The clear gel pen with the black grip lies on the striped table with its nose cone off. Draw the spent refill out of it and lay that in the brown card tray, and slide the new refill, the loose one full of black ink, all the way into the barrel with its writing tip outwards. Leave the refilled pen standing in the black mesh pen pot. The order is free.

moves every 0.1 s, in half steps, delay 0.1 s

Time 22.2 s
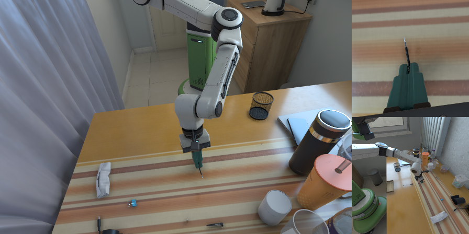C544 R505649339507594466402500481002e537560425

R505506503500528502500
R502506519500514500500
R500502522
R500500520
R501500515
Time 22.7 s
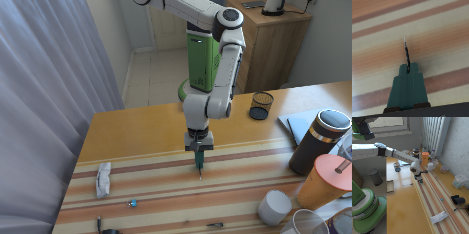C544 R506650340500594465400500501002e539561429

R500502512
R500502510
R500500512
R499500514
R500500518
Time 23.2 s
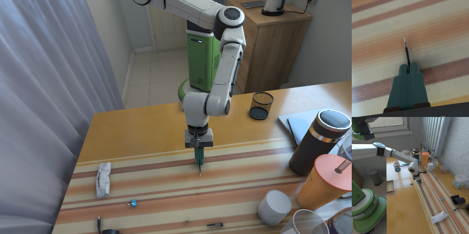C544 R506650344500594465400500501002e540561431

R501500525
R500500533
R500500539
R500500539
R501500537
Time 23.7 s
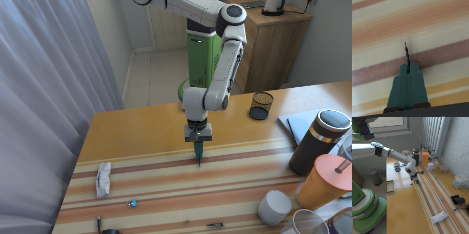C544 R506651351500594465400500501002e543560436

R500500533500500500520
R502500521
hold
R500498500
hold
